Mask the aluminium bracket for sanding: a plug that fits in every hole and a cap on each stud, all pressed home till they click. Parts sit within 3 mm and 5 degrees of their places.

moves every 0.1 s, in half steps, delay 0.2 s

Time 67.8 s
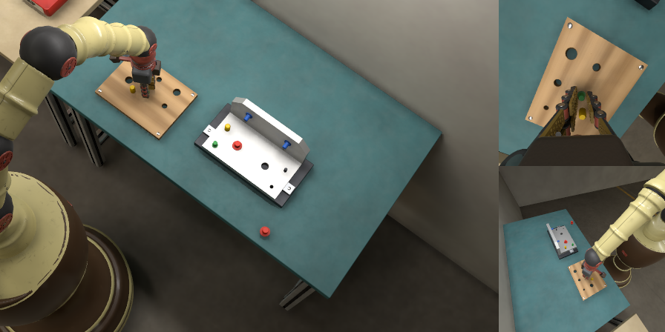C569 R464933468500600499489499401019e425785411

R501498497502500499481
hold
hold
hold
hold
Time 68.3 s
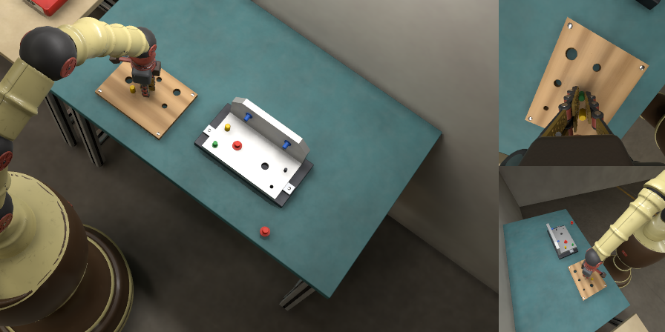C569 R464933468500600500489500401012e425785411

hold
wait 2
R501486497
R501472497
R501448497
R505432493500498500500
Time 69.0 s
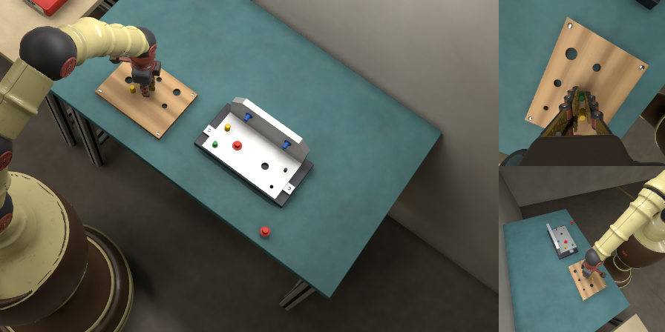C569 R464933468500600500489500401011e425784410

R532420472500490500500
R566426446498480501500
R592448423499472503500
R606472415498468501500
R610490411497466499500
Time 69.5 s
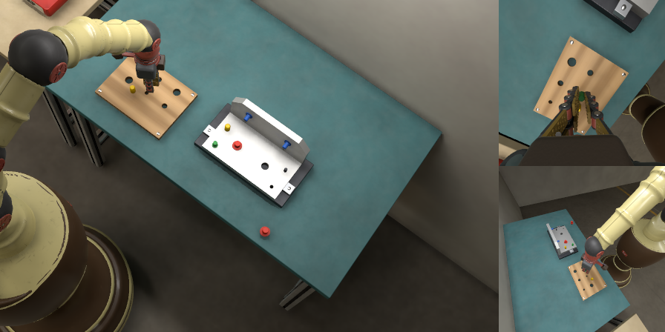C569 R470917463501600501495501400011e423775402

R610496411497464499500
R610498411499464498500
R610496411499464498500
R609498409499464498500
R610498411499464498500
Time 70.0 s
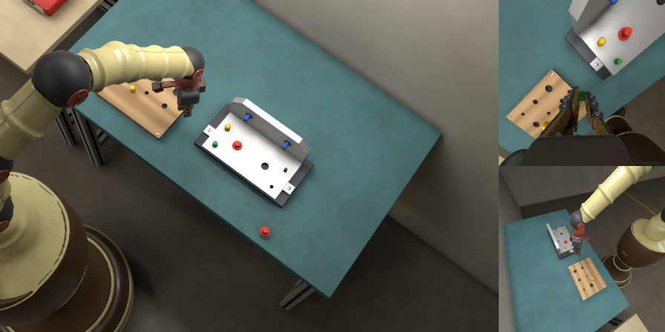C569 R497914442499600501525501403011e436776391

R610500411498466497500
R610498411498466497500
R608498412499464498500
R608498412499464498500
R607498413499466498500
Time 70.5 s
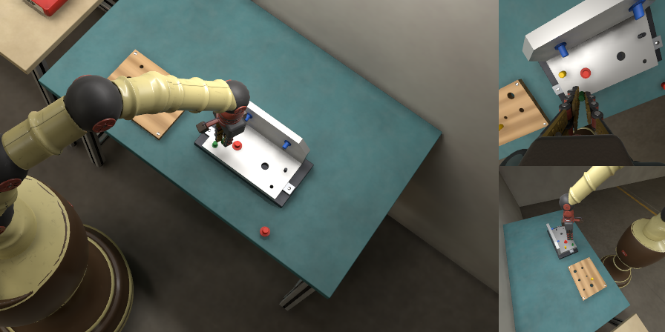C569 R526914419499600500553501415011e451781382

R603498415498466497500
R590498427500470496500
R573498442501476497500
R545498462499484498500
R525496479
